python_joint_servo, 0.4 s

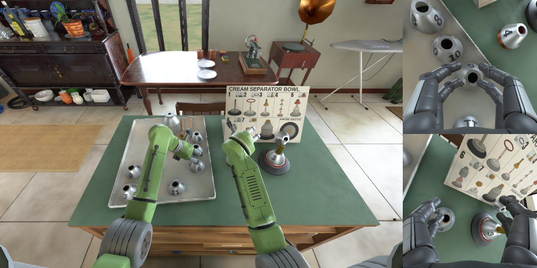R joints -14 -33 85 64 -3 -87 103, 604 -181 156, 72 -28 -64, 17 -82 55, 109, tips 19 -63 147, 18 63 147, -18 63 147, -18 -63 147. L joints -8 -13 73 49 57 -107 102, 574 28 67, 28 -44 -85, -58 -78 21, 30, tips 18 23 147, 18 -23 147, -18 -23 147, -18 23 146. Torso joints 726. Base. Camera 114 0 694, 70 0 -72, 0 -100 0
right.servo_j([-0.251, -0.581, 1.484, 1.121, -0.047, -1.524, 1.804])
right.gripper.move(0.109)
right.move_thumb(0.019, -0.063, 0.147)
right.move_index(0.018, 0.063, 0.147)
right.move_middle(-0.018, 0.063, 0.147)
right.move_ring(-0.018, -0.063, 0.147)
left.servo_j([-0.139, -0.223, 1.273, 0.858, 1.000, -1.862, 1.782])
left.gripper.move(0.030)
left.move_thumb(0.018, 0.023, 0.147)
left.move_index(0.018, -0.023, 0.147)
left.move_middle(-0.018, -0.023, 0.147)
left.move_ring(-0.018, 0.023, 0.146)
torso.move(0.726)
base.move(0.000, 0.000, 0.000)

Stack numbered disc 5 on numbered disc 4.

right.servo_j([-0.165, -0.619, 1.469, 1.126, 0.142, -1.433, 1.914])
right.gripper.move(0.110)
right.move_index(0.018, 0.062, 0.147)
right.move_middle(-0.018, 0.062, 0.147)
left.gripper.move(0.031)
left.move_index(0.018, -0.024, 0.147)
left.move_ring(-0.018, 0.023, 0.147)
